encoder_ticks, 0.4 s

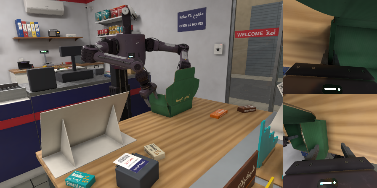R joints 81 53 -100 106 -54 6 140, 444 -116 121, 0 44 -90, 3 -90 -44, 74. L joints 77 48 -105 99 -66 -13 140, 435 224 39, 0 0 -100, 2 -100 0, 9. Torso joints 772. Base. Camera 1310 -962 493, -73 63 -25, 66 75 -5
2965,2647,912,3260,1431,2113,3646,74,2919,2597,854,3174,1291,1903,3645,9,772,0,0,2048

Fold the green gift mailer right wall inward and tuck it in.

2894,2578,925,3217,1508,2098,3650,68,2917,2591,854,3170,1293,1904,3646,0,771,0,0,2048
